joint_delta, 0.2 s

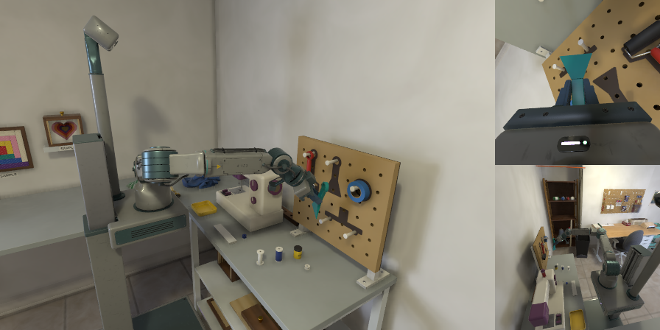R joints 103 71 87 92 -66 40 23, 512 -492 313, 72 -10 -68, 46 81 37, 23. Torso joints 602. Base. Camera -166 -1123 722, 50 81 -31, 85 -52 1

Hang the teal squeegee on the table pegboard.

R487523567489498550295490 T499 B500500500
